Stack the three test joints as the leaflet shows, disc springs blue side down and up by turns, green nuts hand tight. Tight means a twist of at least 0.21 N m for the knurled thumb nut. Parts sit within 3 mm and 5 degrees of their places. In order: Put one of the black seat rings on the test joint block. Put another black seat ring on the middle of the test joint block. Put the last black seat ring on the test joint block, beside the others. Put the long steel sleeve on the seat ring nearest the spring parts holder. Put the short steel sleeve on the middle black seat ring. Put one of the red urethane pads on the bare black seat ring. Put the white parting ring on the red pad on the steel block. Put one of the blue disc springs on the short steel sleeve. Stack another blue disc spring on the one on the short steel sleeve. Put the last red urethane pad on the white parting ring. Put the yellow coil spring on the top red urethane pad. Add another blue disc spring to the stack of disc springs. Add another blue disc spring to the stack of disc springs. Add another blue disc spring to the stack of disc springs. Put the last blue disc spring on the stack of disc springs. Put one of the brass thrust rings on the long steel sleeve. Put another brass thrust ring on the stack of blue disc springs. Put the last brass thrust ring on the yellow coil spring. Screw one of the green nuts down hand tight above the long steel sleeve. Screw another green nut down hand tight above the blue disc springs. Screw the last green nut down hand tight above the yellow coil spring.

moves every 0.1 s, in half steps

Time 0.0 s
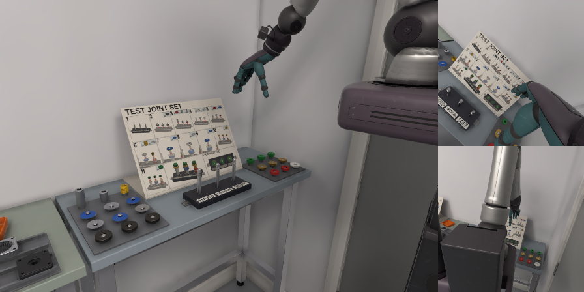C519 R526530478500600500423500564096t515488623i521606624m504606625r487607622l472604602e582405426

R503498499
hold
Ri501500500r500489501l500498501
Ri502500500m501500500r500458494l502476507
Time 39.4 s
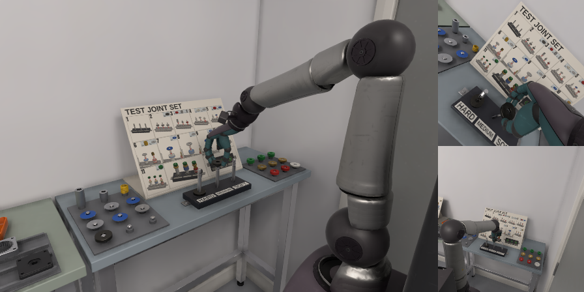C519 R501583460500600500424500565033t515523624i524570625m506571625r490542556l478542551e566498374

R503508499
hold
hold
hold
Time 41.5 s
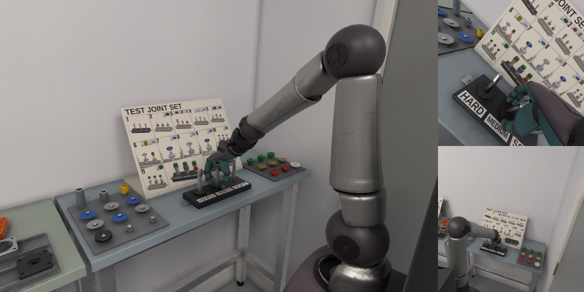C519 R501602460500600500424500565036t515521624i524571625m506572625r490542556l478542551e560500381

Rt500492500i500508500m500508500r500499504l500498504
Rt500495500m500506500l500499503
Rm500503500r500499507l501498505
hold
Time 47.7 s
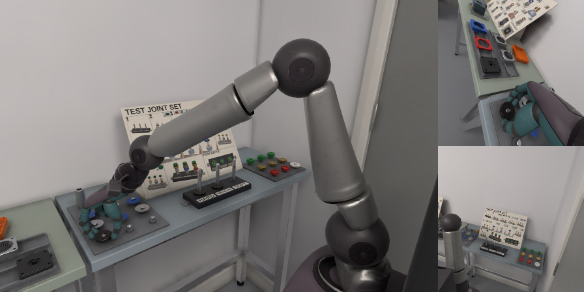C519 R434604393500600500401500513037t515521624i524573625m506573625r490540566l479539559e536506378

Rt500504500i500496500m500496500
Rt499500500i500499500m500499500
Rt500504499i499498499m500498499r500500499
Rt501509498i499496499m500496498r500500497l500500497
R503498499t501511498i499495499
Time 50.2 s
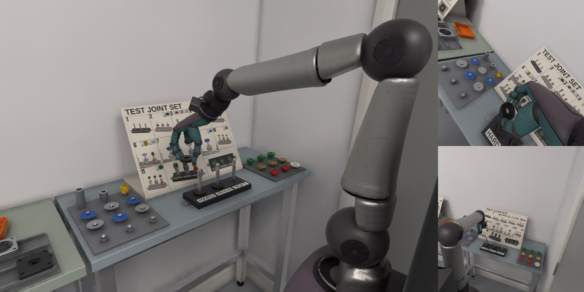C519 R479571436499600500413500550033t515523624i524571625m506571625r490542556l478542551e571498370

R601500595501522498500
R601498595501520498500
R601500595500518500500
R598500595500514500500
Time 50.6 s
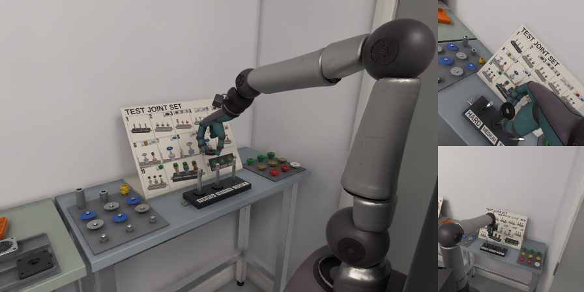C519 R498571455500600500422500562033t515523624i524571625m506571625r490542556l478542551e571498370

R591500588
R579500576
R562500558
R544498542
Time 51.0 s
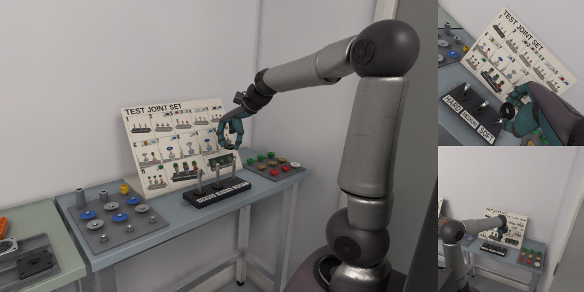C519 R511571467500600500424500565033t515523624i524571625m506571625r490542556l478542551e567498374

R526500523
hold
hold
hold
R501498498
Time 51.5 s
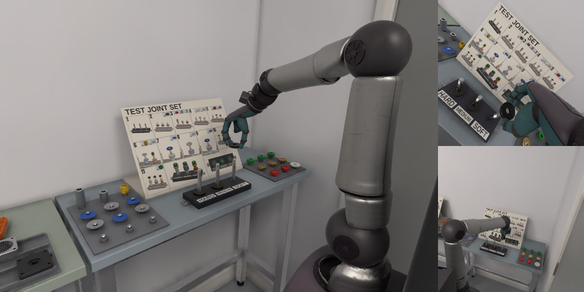C519 R515571471500600500424500565033t515523624i524571625m506571625r490542556l478542551e566499375

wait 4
R501500498
hold
hold
R501508498
R501520498
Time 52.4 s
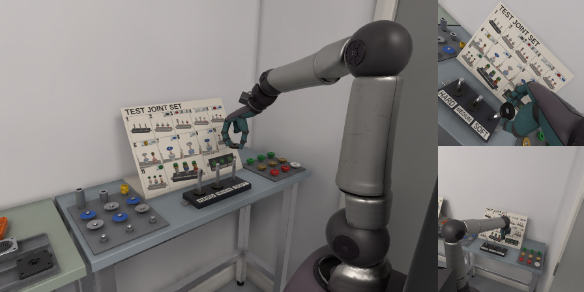C519 R515572471500600500424500565033t515523624i524571625m506571625r490542556l478542551e566499375

R503534499
R502542501
R503540499
R503532499
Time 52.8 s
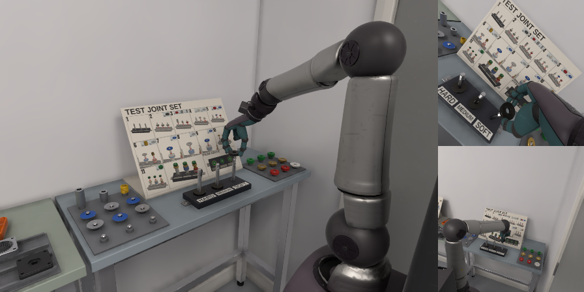C519 R515579471500600500424500565033t515523624i524571625m506571625r490542556l478542551e565499377

R503518499
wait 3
R501500498
hold
R501502498
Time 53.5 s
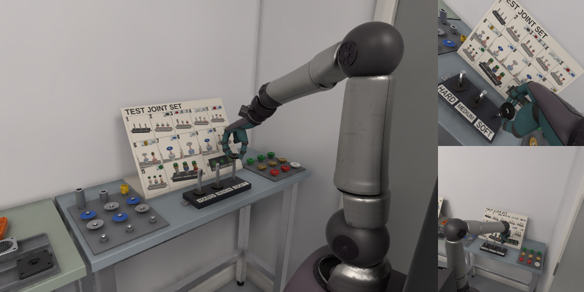C519 R515581471500600500424500565033t515523624i524571625m506571625r490542556l478542551e564499377

R500506500
R502508501
R503510499
R503510499
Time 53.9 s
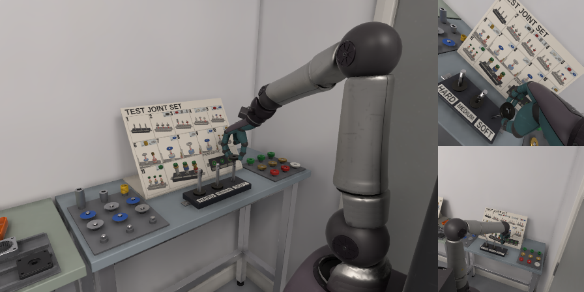C519 R515582471500600500424500565033t515523624i524571625m506571625r490542556l478542551e564499378

R501510498
R501510498
hold
hold
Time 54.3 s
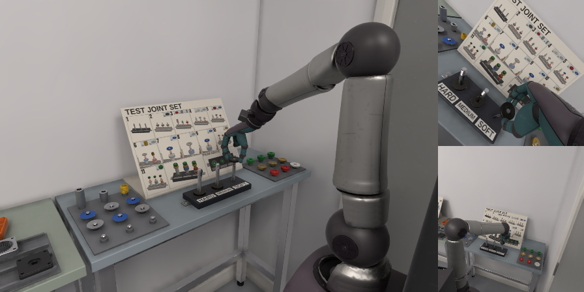C519 R515584471500600500424500565033t515523624i524571625m506571625r490542556l478542551e563499378

hold
R502512501
R502526501
R503546499
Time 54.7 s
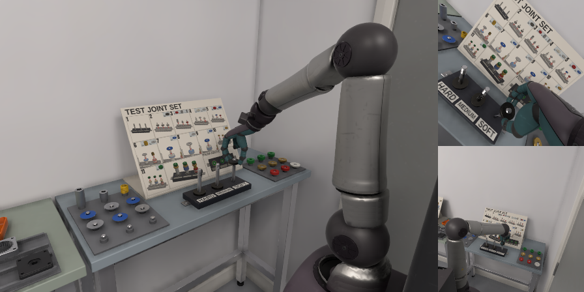C519 R515586471500600500424500565033t515523624i524571625m506571625r490542556l478542551e563499379

R503558499
R501568498
R500568500e473508528
R503558499e475508524
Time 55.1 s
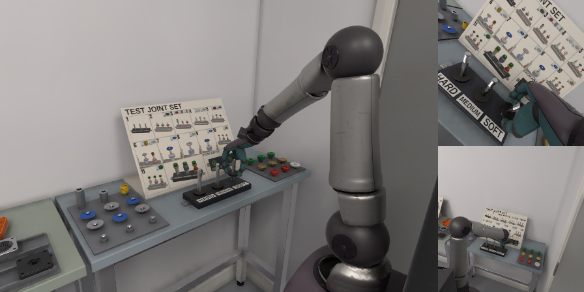C519 R515598471500600500424500565033t515523624i524571625m506571625r490542556l478542551e559500383

R503542499
R501524498
hold
R501502498
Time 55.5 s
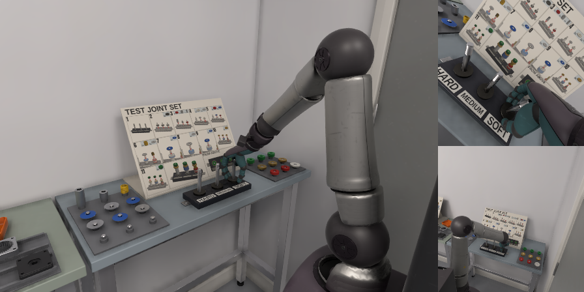C519 R515602471500600500424500565033t515523624i524571625m506571625r490542556l478542551e557501386

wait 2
Rt500505499i500498499m500497499
Rt499500500i500499500m500499500
Rt500498500i500502500m500502500
Rt500496500i500504500m500505500
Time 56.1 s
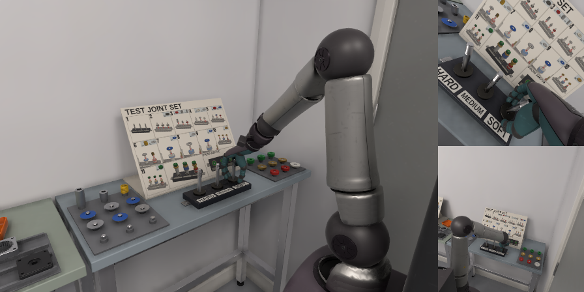C519 R515602471500600500424500565037t515520624i524572625m506572625r490542556l478542551e557501386

Rt500494500i500507500m500508500r500499502l500499501
Rm500506500r500497503l501497503
Rr500498506l500499504
Rr500499504l500499503
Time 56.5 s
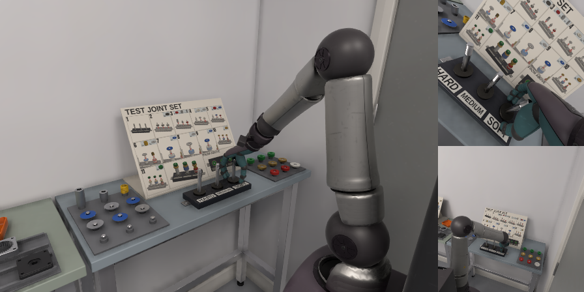C519 R515602471500600500424500565049t515515624i524578625m507579625r490540560l478540554e557501386

Rr500500503l500499506
Rr500500502
R500490500r500500502
R500476500r500500502
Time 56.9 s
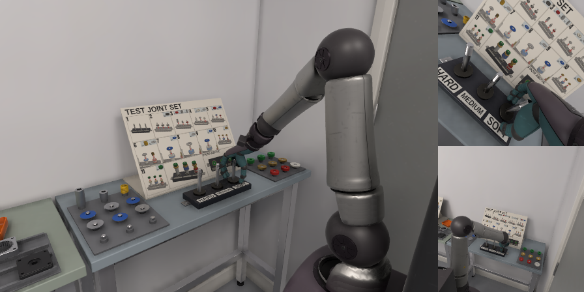C519 R515602471500600500424500565049t515515624i524578625m507579625r490540563l478539559e557501386

R503452499r500500502
R503428499r500500502
R501402498
R495386497
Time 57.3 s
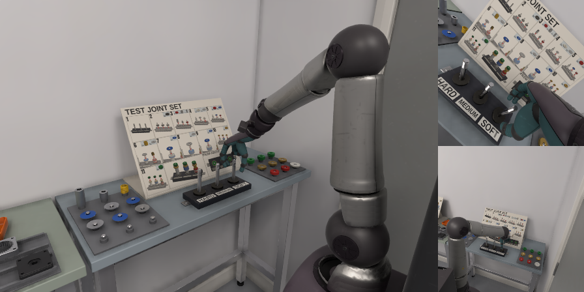C519 R515589471500600500424500564049t515515624i524578625m507579625r490540565l478539559e560500381

R473390487
R436416474500498500500
R402448460
R382472454500496500500
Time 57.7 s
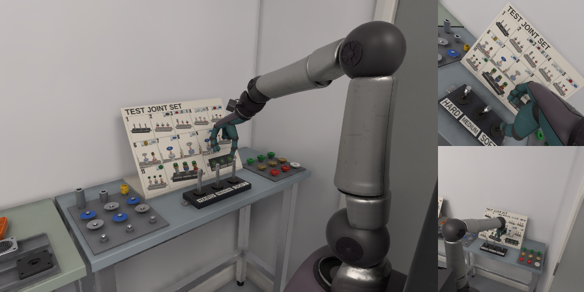C519 R504576467500600500423500564049t515515624i524578625m507579625r490540565l478539559e564499376

R376486452500496500500
R376494450500494500500
R374498449500494500500
R376498450
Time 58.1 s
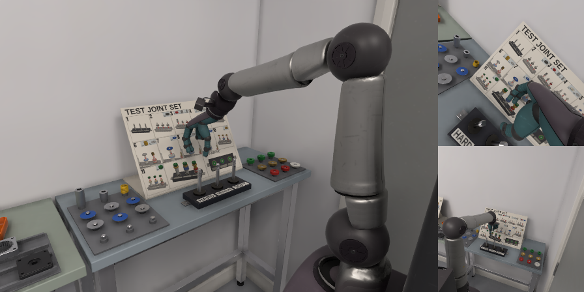C519 R482575459500600500421500562049t515515624i524578625m507579625r490540565l478539559e559499377

R376500450499494502500
R376500450
R376500450502494501500
R376498450502494501500
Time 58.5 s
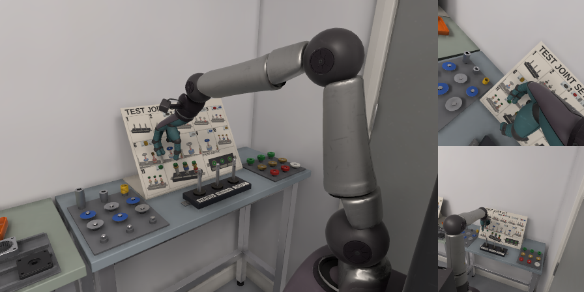C519 R460575451500600500419500559049t515515624i524578625m507579625r490540565l478539559e550502379

R376498450e422524500
R377498451499494502500e418528498
R376498450e417534497
R376498450499494502500
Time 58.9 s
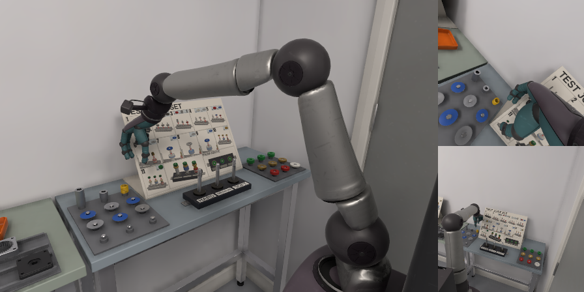C519 R438575442500600500418500557049t515515624i524578625m507579625r490540565l478539559e536506379

R377500451
R377502451502496501500
R379510452
R381522453
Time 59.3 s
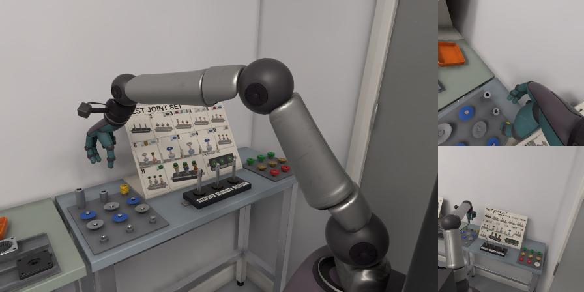C519 R417576434500600500416500555049t515515624i524578625m507579625r490540565l478539559e522514379

R396540458499498502500
R420560469
R452564482
R479558492
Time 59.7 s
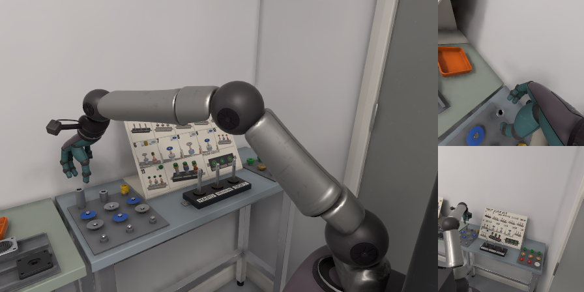C519 R404584429501600500416501554049t515515624i524578625m507579625r490540565l478539559e510524380

R495538497
R501520498
hold
hold
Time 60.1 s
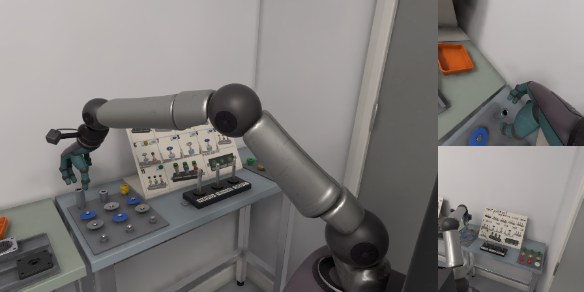C519 R403589429500600500416500554049t515515624i524578625m507579625r490540565l478539559e508526380

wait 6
R503496502
hold
hold
hold
R504510500t500505500i500495500m500495500
R506522502
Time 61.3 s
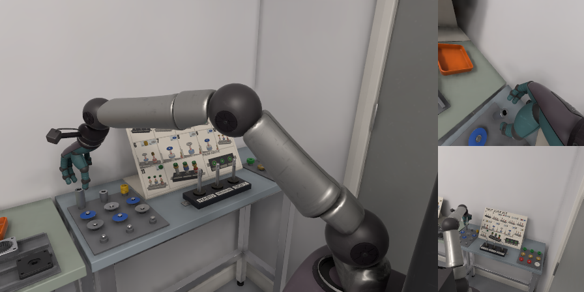C519 R403589429500600500416500554049t515515624i524578625m507579625r490540565l478539559e509526380

R504536500t500505500m500495500
R504540500i500499500m500499500
R503540499t500507499i499497500m500497499r500501499l501501499
R503532499t500501500i500499500m500499500r500500501l501500500
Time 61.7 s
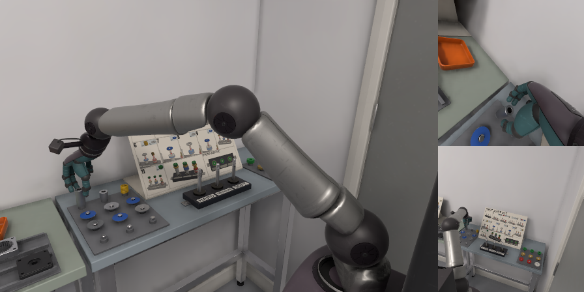C519 R404596429500600500416500554037t515521624i524573625m506573625r490540565l478539559e508526380

R503522499t500504500i500497500m500497500r500500499l501500499
Rt500497501i500501501m500501501r500500501l500500501
Ri500501500
Ri500501500
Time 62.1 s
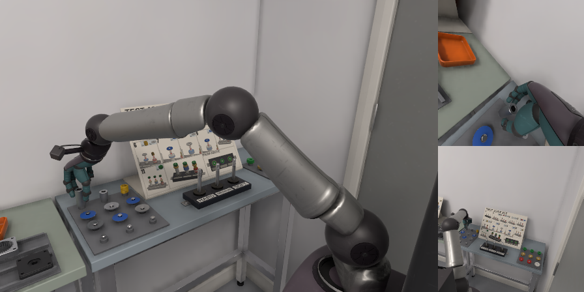C519 R404599429500600500416500554037t515521625i524573625m506573625r490540566l479539560e507527380

Rt500499500
hold
Rt500512500i500488500m500488500
Rt500505499i500499500m500498499
Rt501510498i500496499m500496498r500500498l500500498
